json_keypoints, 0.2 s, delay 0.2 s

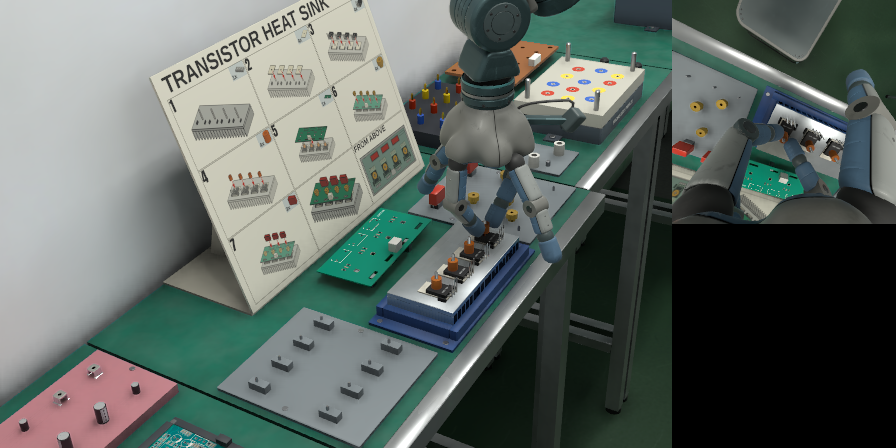R 408 191 65, 0 0 -100, 25 97 0, 8, tips 0 -14 157, 107 0 151, 0 13 157, -108 0 150. Camera -91 1048 659, 56 -65 -51, -78 -62 -6
{"arm": {"points": [408.0, 191.7, 184.8, 404.9, 177.9, 64.9, 411.8, 204.5, 64.8], "thumb": [0.0, -13.5, 157.2], "index": [107.2, 0.0, 150.7], "middle": [0.0, 13.0, 157.1], "ring": [-108.1, 0.0, 150.5]}}

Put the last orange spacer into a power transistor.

{"arm": {"points": [407.8, 191.6, 180.7, 405.9, 181.6, 60.7, 410.9, 201.0, 60.7], "thumb": [0.0, -10.4, 155.6], "index": [106.9, 0.0, 150.9], "middle": [0.0, 7.6, 154.6], "ring": [-107.7, 0.0, 150.7]}}
